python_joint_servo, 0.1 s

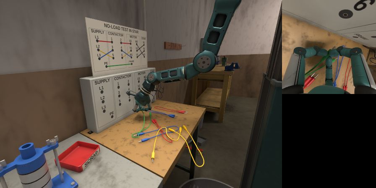R joints -5 7 72 22 -49 86, 515 10 48, 41 -35 -84, -26 -93 27, 9, tips 0 -14 136, 9 5 135, -13 7 136. Torso joints 809. Base. Camera 45 667 381, 55 -79 -27, -82 -57 -4
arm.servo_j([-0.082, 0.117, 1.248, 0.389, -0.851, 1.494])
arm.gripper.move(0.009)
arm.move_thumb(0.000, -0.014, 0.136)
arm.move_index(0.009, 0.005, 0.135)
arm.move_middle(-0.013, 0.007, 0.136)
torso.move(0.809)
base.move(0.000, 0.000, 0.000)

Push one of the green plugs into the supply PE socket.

arm.servo_j([-0.182, 0.083, 1.396, 0.374, -0.967, 1.459])
arm.gripper.move(0.000)
arm.move_thumb(0.000, -0.010, 0.133)
arm.move_index(0.008, 0.005, 0.135)
arm.move_middle(-0.007, 0.003, 0.131)
